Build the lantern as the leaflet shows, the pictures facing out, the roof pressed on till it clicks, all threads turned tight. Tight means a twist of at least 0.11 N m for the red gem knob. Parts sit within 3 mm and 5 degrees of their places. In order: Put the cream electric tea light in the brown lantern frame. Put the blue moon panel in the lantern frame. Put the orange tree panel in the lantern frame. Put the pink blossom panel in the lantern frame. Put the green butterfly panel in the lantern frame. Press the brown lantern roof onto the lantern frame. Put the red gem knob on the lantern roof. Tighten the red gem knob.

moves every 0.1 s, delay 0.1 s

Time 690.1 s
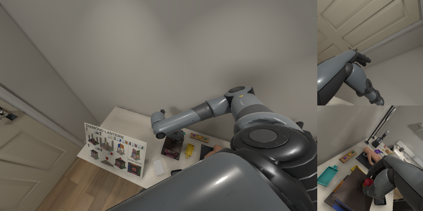C551 R525666320500600501597500475022t517526624i525563624m506565624r486543556e577577320 L368553260515495599595474485096t517513622i529394623m506393625r482393621e438599158 E477551

Rt502521494i499490497m500489496
R500502499499501500500t501520494
R500503498499508500500
R500503498500519500500
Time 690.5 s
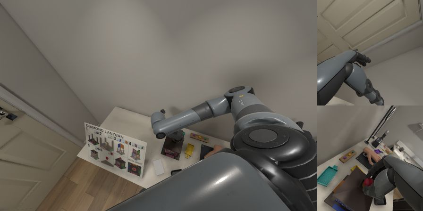C551 R525666320500600500596500473021t517526623i525563625m506565625r486543556e577577320 L368554260515495599595474485096t517513622i529394623m506393625r482393621e439599158 E477551

R500503498500535500500
R500503498500549501500
R500503498500556501500
R500503498500558500500
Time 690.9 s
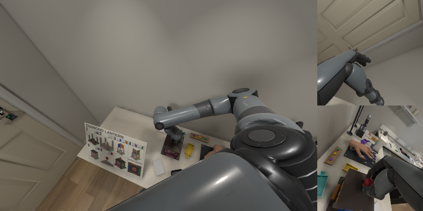C551 R525666320500600501567501426021t517526623i525563624m506565624r486543556e583578317 L368553260515495599595474485096t517513622i529394623m506393625r482393621e439599158 E477551

R499503498500558500500
R499503498500558501500e528490483
R499503499500558501500
R499503499500558500500
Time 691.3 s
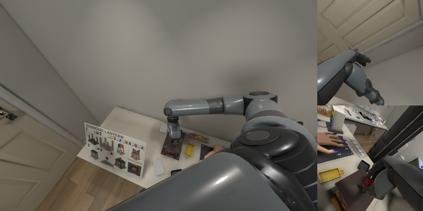C551 R525666319500600501488501401021t517526623i525563624m506564624r486543556e595573310 L368553260515495599595474485096t517513622i529394623m506393625r482393621e438599159 E477551

R499503500500557500500
R499504500500557501500
R500504500501552501500e523477479
R501504501501548500500
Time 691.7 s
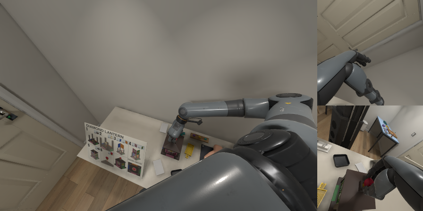C551 R524666319500600500418500442021t517526623i525563624m506564624r486543556e606565300 L368553260515495599595474485096t517513622i529394623m506393625r482393621e438599159 E477551

R501504501500543500500e515490480
R500504501500538500500e516507470
R500504500500535500500e517523457
R500504500501535501500e514536445
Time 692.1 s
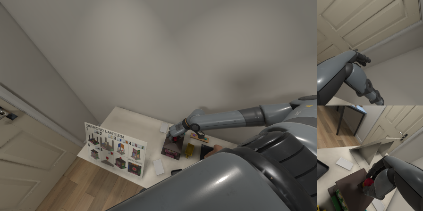C551 R524666319501600500400501498021t517525623i525562624m506564624r486543556e613566288 L368553260515495599595474485096t517513622i529394623m506393625r482393621e439599159 E477551

R499504499501540501500e507551426
R500504500500546500500e496557417
R502504500500551499500i500493498m500491497e484552423
R502504500501554498500e474546434
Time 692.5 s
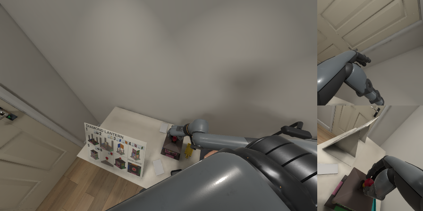C551 R523666319499600499417500556021t516525623i525562624m506564624r486543556e612586258 L368553260515495599595474485096t517513622i529394623m506393625r482393621e438599158 E477551

R502504500501555499500e458548434
R502503500501557500500e440550434
R503503499500559499500
R503503499500559499500m500489495e423536461
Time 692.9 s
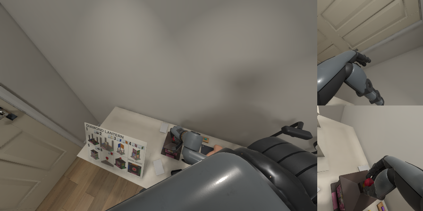C551 R524665320499600500483500599021t516526623i525563624m506565625r486543556e590606232 L368553260515495599595474485096t517513622i529394623m506393625r482393621e438599158 E477551

R502503498500559499500e430529483
R502504498500558499500e452525514
R502503498500551499500e473520531
R503503499499537499500e483514529
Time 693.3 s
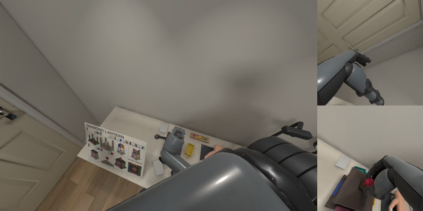C551 R524666320499600501562500578021t516527623i525563624m506566624r486543556e569616234 L368554260515495599595474485096t517513622i529394623m506393625r482393621e439599158 E477551

R502503498499522499500
R502503497499510499500
R501502496
hold
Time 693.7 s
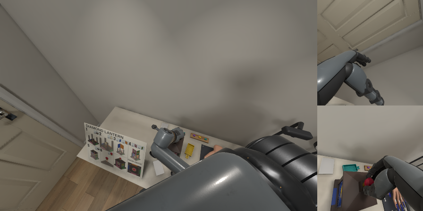C551 R524666320500600501581500558021t517527623i525563625m506566624r486543556e565619238 L368553260515495599595474485096t517513622i529394623m506393625r482393621e439599158 E477551

hold
hold
Re510499508
Re523499522
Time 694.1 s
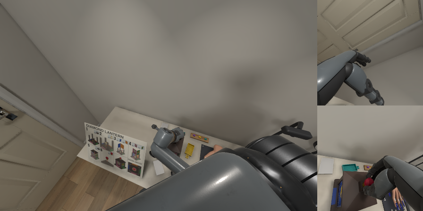C551 R524666320500600501581500558021t517527623i525563625m506566624r486543556e566619239 L368553260515495599595474485096t517513622i529394623m506393625r482393621e439599158 E477551

Re530497531
R502503498e530495535
R502503499e528492536
Re526490537
